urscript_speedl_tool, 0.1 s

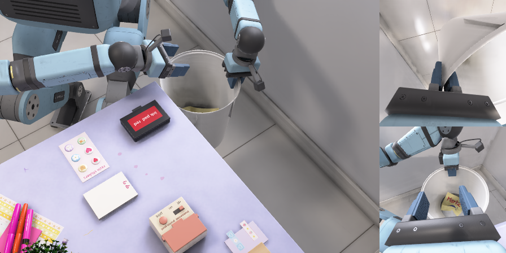R -1 934 823, 82 45 36, 40 0 -92, 66. L 174 1062 856, -15 99 -4, -96 -15 -23, 10. Camera 1724, 3 84 54, 100 -3 0

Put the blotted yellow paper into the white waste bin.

speedl(in_tool([0.028, -0.004, -0.163, -0.09, -0.31, 0.07]), a=5) # right
rq_move(76) # right
speedl(in_tool([0.098, -0.142, 0.160, 0.00, 0.05, -0.36]), a=5) # left
rq_move(255) # left
